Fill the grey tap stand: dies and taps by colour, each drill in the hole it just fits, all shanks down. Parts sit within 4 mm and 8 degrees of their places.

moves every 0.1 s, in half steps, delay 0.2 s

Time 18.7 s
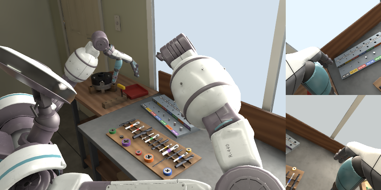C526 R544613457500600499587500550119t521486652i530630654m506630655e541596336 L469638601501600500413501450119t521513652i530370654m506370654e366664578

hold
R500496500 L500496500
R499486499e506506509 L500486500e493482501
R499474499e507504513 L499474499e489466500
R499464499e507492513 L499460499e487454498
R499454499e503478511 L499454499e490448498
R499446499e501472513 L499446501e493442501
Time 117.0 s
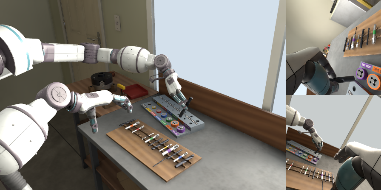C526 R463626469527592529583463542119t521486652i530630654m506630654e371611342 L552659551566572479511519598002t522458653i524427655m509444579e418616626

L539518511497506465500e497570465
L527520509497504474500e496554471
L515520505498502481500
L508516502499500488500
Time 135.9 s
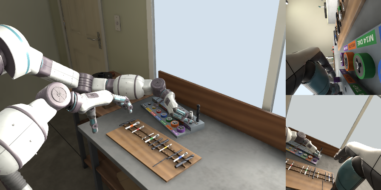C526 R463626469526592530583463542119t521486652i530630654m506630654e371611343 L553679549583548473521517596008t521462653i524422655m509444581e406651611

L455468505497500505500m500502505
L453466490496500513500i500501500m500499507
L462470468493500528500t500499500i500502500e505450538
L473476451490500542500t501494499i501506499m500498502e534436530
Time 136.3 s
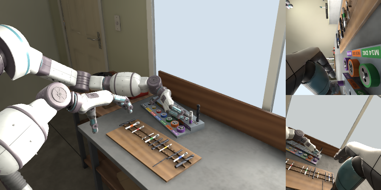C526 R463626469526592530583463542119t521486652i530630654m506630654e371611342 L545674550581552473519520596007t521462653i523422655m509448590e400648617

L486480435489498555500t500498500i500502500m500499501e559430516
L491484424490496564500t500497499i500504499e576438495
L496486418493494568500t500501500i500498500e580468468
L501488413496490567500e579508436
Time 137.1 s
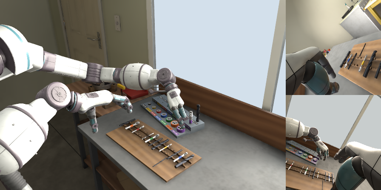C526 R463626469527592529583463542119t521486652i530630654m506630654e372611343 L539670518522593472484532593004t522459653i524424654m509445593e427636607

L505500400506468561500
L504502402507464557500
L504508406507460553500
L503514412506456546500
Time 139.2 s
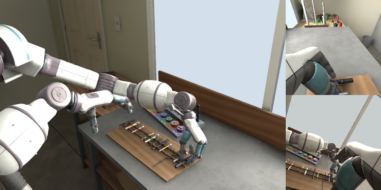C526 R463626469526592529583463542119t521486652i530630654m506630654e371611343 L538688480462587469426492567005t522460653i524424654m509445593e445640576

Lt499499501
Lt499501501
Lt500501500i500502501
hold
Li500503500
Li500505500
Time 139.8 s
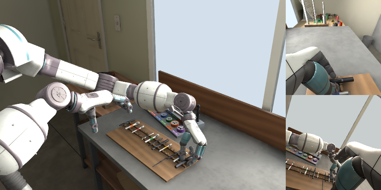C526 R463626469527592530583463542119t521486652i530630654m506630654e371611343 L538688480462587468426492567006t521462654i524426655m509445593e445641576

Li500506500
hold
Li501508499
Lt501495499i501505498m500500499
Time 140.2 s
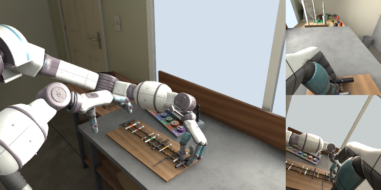C526 R463626469526592530583463542119t521486652i530630654m506630654e371611342 L538688480463587468426493567005t521462653i524428656m509445593e445641576

Lt501490498i502509497m500500497
Lt501485496i502513495m500501496
Lt501485495i502515494m500500496
Lt501484495i502515494m500500496
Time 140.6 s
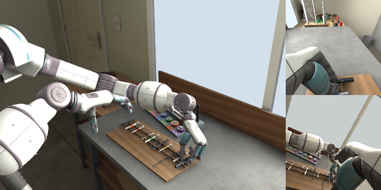C526 R463626469526592530583463542119t521486652i530630654m506630654e371611343 L538688480462587468426492567001t521460653i525432655m509445591e445641576

Lt502485496m500500496
Lm500500496
Lm500500496
hold
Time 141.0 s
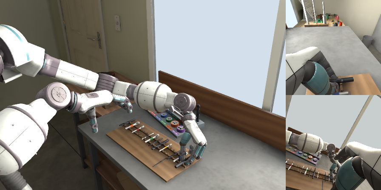C526 R463626469527592530583463542119t521486652i530630654m506630654e371611342 L538688480462587468426492567000t521459653i525433655m509446586e445641576

L500496500m500500496
L500482500
L499460502502500496500t502488497i502511496m500500497
L494432504503496481500t502493498i501507498m500499497
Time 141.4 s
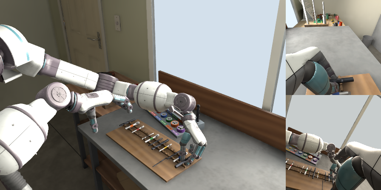C526 R463627469526592530583463542119t521486652i530630654m506630654e371611343 L538687480462587469426492567000t521459653i525433655m509445581e445640576

L484414505504492464500i501506498
L471402510508490448500t502491498i501508498m500499499
L462396514511490438500t503489498i502510497
L456398521512492435500t502488497i502512496
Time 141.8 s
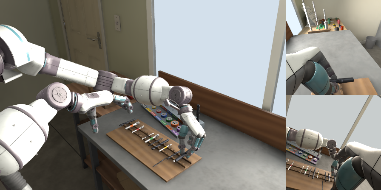C526 R463626469526592530583463542119t521486652i530630654m506630654e371611342 L537672481484594471423506563001t521460653i525432655m509444578e441636589

L458406531515494438500t502486496i502514495
L469422554518494442500t502485495i502515494
L482440581520496445500
L497462610528500444500
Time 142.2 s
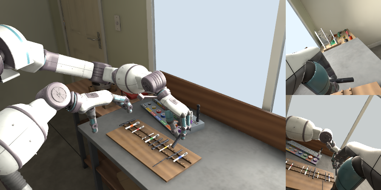C526 R463626469526592530583463542119t521486652i530630654m506630654e371611342 L531654487523595480427531561001t521459653i525432655m509444579e431629607

L509478625531504446500t503485496
L518494630531508451500
L523502625530510457500e447406576
L524510608529514465500e459406560
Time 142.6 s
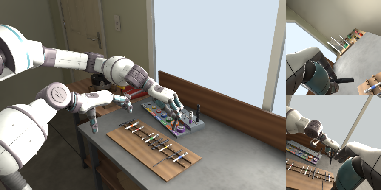C526 R463626469526592530583463542119t521486652i530630654m506630654e371611342 L532646510558581497442544569000t521460653i525433655m509444579e418616626

L526510596526516475500
L527514589523518480500
L532518589523520480500
L536524589523524480500
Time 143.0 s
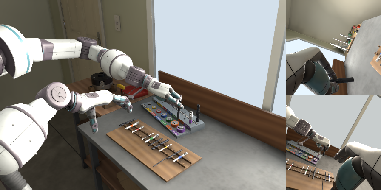C526 R463626469527592530583463542119t521486652i530630654m506630654e371611342 L537647531576565504460541582001t521460653i525433655m509444579e411599636

L541528592523528480500
L548540597524534483500e486528502
L551552595523538485500e496554491
L548558579519538489500e508566479
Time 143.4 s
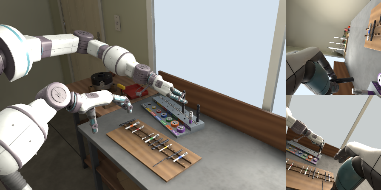C526 R463626469527592530583463542119t521486652i530630654m506630654e371611343 L545651549584553499482530594001t521460653i525433655m509444579e407599638

L540556558513534491500
L529546537512524495500
L515540519507516499500
L505524507504508500500t503484495i502513495
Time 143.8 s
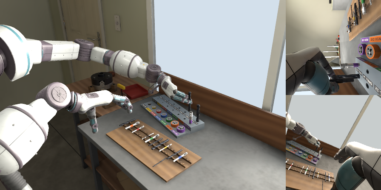C526 R463626469526592529583463542119t521486652i530630654m506630654e372611343 L555664565586548482510518598001t521460653i525433655m509444579e409612633

L501514503
L500506500500500500500
hold
hold
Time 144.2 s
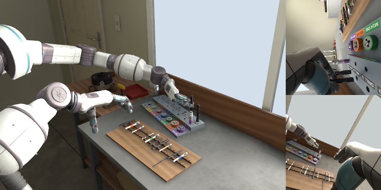C526 R463626469527592529583463542119t521486652i530630654m506630654e371611342 L556667566586548480514516598000t521459653i525433655m509444579e411615631

hold
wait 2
L500502500
L500504500502500501500
hold
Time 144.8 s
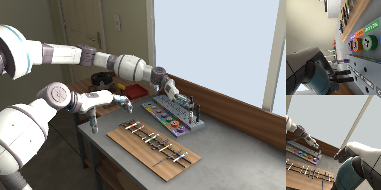C526 R463626469526592530583463542119t521486652i530630654m506630654e371611342 L556667566585548480514516598000t521459653i525433655m509444579e411615631

L499502497501500503500
L499502497
L501502498
L500506500
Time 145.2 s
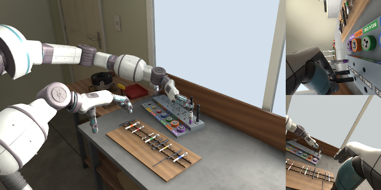C526 R463626469526592529583463542119t521486652i530630654m506630654e371611342 L556669565585549480514516598000t521459653i525433655m509444579e411614631

L500508500
L498506499
L498504499
L498504499
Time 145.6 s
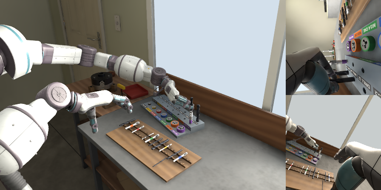C526 R463626469526592529583463542119t521486652i530630654m506630654e371611342 L556670565585549480514516598000t521459653i525433655m509444579e411615631

L500506500
L500508500
L500510500
L500510500
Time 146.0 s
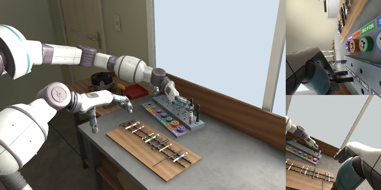C526 R463626469526592530583463542119t521486652i530630654m506630654e371611342 L556671565585549480514516598000t521459653i525433655m509444579e411616630

L500510500
L500510500
L500512500
L500512500
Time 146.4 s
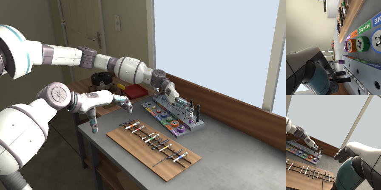C526 R463626469526592529583463542119t521486652i530630654m506630654e372611342 L556673565585549480514516598000t521459653i525433655m509444579e411618630

L498512499
L500510500
L500510500
hold
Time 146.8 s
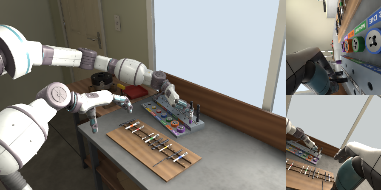C526 R463626469526592529583463542119t521486652i530630654m506630654e372611342 L556676565585549480514516598000t521459653i525433655m509444579e411620629

hold
Lt504486496i502512496
Lt502494498i501505498
Lt499500500i500499500
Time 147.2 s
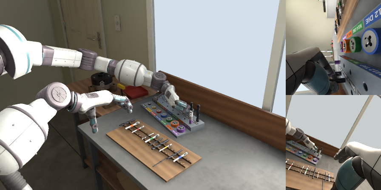C526 R463626469526592530583463542119t521486652i530630654m506630654e371611342 L556676565585549480514516598000t521459653i525433655m509444579e411620629

Lt500501500
hold
Lt500501500i500500499
Lt500502500i500498500
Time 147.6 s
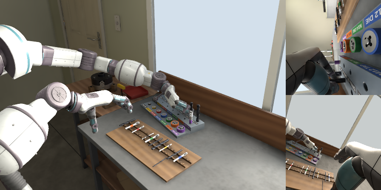C526 R463626469526592530583463542119t521486652i530630654m506630654e371611342 L556676565585549480514516598003t521461653i525431655m509444579e411620629

Lt500505500i499494500m500500502
Li499491500
Lt501502500i499493500m500501508
L499500502t500499500m500501505
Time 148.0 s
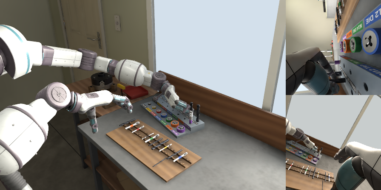C526 R463626469526592530583463542119t521486652i530630654m506630654e371611342 L556676565585549480514516598008t521464653i524427655m509444580e411620629

L485492504t501497500i500499500m500501509
L464478509t500497500m500500506
L446468509500504513500t500497500m500500506
L436466508499508533500
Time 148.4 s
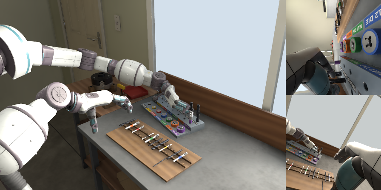C526 R463627469526592530583463542119t521486652i530630654m506630654e371611342 L554675566585549480514516598010t521464653i524422655m509446588e409617631

L438468503499510551500t500499500m500500502
L443476498500510563500e521426506
L445482495501508570500e519476494
L441490493505504572500e521500488
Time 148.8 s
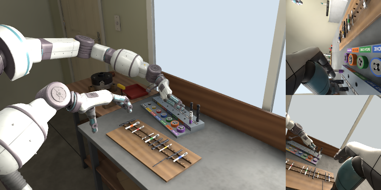C526 R463626469527592530583463542119t521486652i530630654m506630654e371611343 L541670566569568476514519597007t521462653i524422655m509446592e410597637

L439488492507500571500
L433494487512496571500
L428494482513490569500
L423500480515482568500
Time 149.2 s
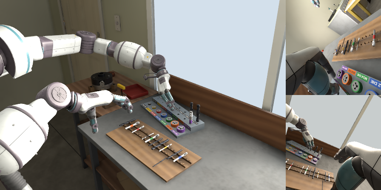C526 R463626469526592529583463542119t521486652i530630654m506630654e372612342 L525668564524595479504520598007t521462653i524422655m509446592e414596635

L417502479515474565500
L410504478514468561500
L405506480512458553500
L402510481509450545500
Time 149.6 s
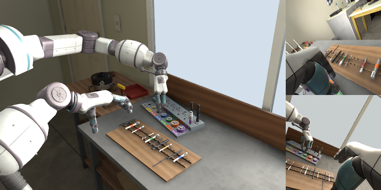C526 R463627469526592530583463542119t521486652i530630654m506630654e372612342 L509669561487598488484510598007t521462653i524422655m509446592e415593635

L405514484503444535500
L411518485498440526500
L427524490494444517500
L443530494490454511500
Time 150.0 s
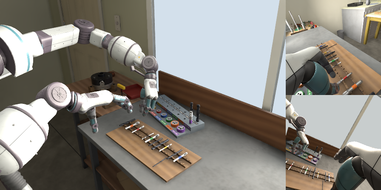C526 R463626469526592530583463542119t521486652i530630654m506630654e372612342 L489671557464592484450496587007t521462653i524422655m509446592e408571639

L465538498493468505500
L484542501495480502500
L496532503497490501500
hold
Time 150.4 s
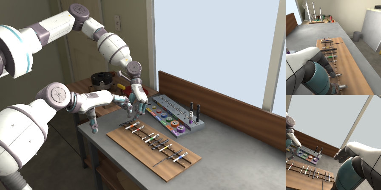C526 R463626469526592530583463542119t521486652i530630654m506630654e372612342 L478677555464588469428495569007t521462653i524422655m509446592e406562640

hold
hold
L499510497
L501524498
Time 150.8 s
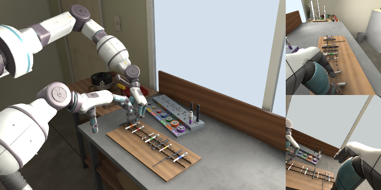C526 R463626469526592530583463542119t521486652i530630654m506630654e372612342 L478680555465588467426495567007t521462653i524422655m509446592e406563640

L501532498
L500532500
L500526500501498498500
L498518499
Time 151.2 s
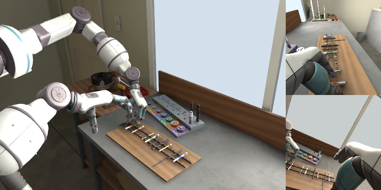C526 R463626469526592529583463542119t521486652i530630654m506630654e372612342 L478685554464587467426495567007t521462653i524422655m509446592e407567640

L498510499
L500504500
hold
Lt500499500
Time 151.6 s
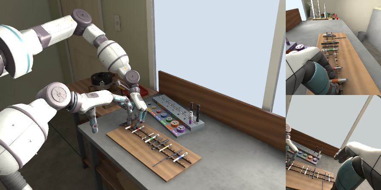C526 R463626469527592530583463542119t521486652i530630654m506630654e372612342 L478688554465588467425496567007t521462653i524422655m509446592e407569640

Lt500495500i500504500
hold
Lt500495500
Lt500501500i501504500
Lt500501500i500504500
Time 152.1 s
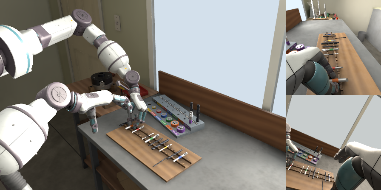C526 R463626469526592530583463542119t521486652i530630654m506630654e372612342 L478688554465588467425496567002t521458653i524425655m509446592e407569640

hold
Li500504500
Lt500496499i500502499
Lt501490498i501507498m500500498
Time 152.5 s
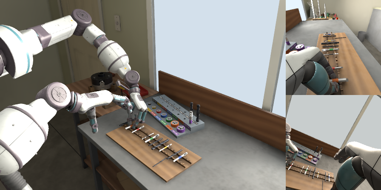C526 R463626469526592530583463542119t521486652i530630654m506630654e372612342 L478688554465588467426496567002t521459654i524429655m509446592e407569640

Lt501485495i502511495m500501496
Lt501484495i502514495
Li502515495m500500496
Lt502486496m500500496
Lm500500496
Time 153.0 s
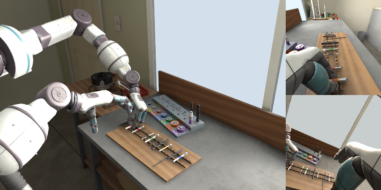C526 R463626469526592530583463542119t521486652i530630654m506630654e372612342 L478688554465588467426496567000t521456653i524430654m509446589e407569640

Lm500500496
hold
L500496500m500500496
L500482500
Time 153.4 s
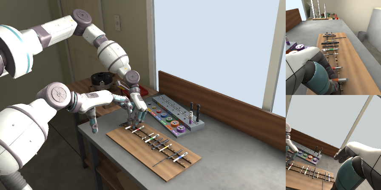C526 R463626469526592530583463542119t521486652i530630654m506630654e372612342 L478688554465588467425496567000t521457653i524430655m509446584e407569640

L502466501497502496500
L508452502495504484500m500499498
L516446504489506472500
L522454504486508462500
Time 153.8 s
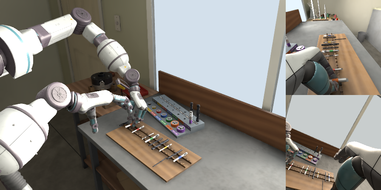C526 R463626469526592530583463542119t521486652i530630654m506630654e372612342 L479684554467588467426498567000t521457653i524430655m509446581e406564640

L526468506484508456500e471500514
L530478506485506454500e476510513
L537480507488506452500e485514508
L539484506489506450500e490520506
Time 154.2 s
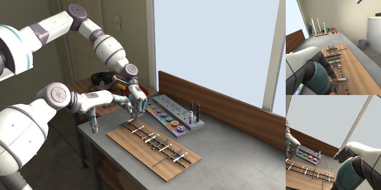C526 R463626469527592530583463542119t521486652i530630654m506630654e371611342 L484675555490591459433524570000t521457653i524430655m509445579e400562643

L544484506490504448500e493526505
L550486507493502443500e492536507
L559488507495500437500
L572486507502500434500
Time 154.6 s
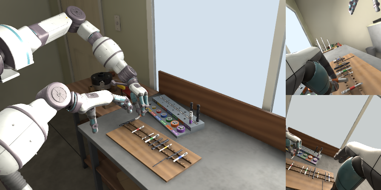C526 R463626469526592530583463542119t521486652i530630654m506630654e371612342 L494671556520586452448551569000t521457653i524430655m509445579e398568644

L580494506509498433500
L591490505522498433500
L596490505531500437500
L598490506539502444500
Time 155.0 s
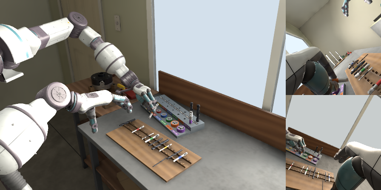C526 R463626469527592529583463542119t521486652i530630654m506630654e371611343 L510668558556569454476567570000t521457653i524431655m509445579e402576643

L596494505545504451500
L589498506547506459500
L579502503547508468500
L564510502543508477500
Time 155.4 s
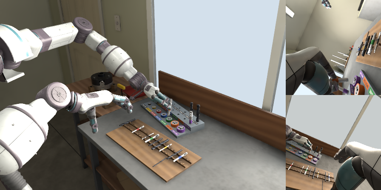C526 R463626469527592529583463542119t521486652i530630654m506630654e371611343 L531666559579553470500549587000t521457653i524431655m509445579e410582639

L550514503535506484500
L532518503524504492500
L521516504518504495500
L511514501
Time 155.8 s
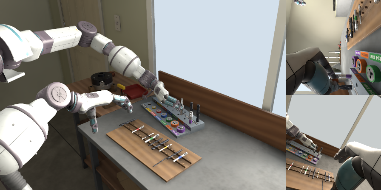C526 R463626469526592529583463542119t521486652i530630654m506630654e371611343 L544668561586547479511523597000t521457653i524431655m509445579e415586635

L504512500504500500500
L500508500502500501500
hold
hold
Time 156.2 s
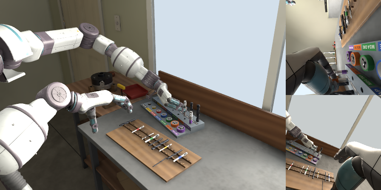C526 R463626469526592529583463542119t521486652i530630654m506630654e371611343 L546671561586548481512517598000t521457653i524431655m509445579e416587634

hold
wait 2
L498502499
L498504499498500499500
L498506499497500501500
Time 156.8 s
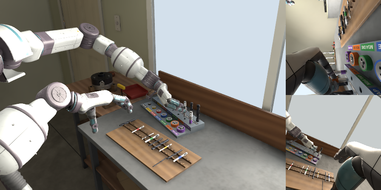C526 R463626469526592530583463542119t521486652i530630654m506630654e371611343 L546671561586548481513516598000t521457653i524431655m509445579e416587634

L498504499497500501500
L498504499497500501500
L498504499
L500506500
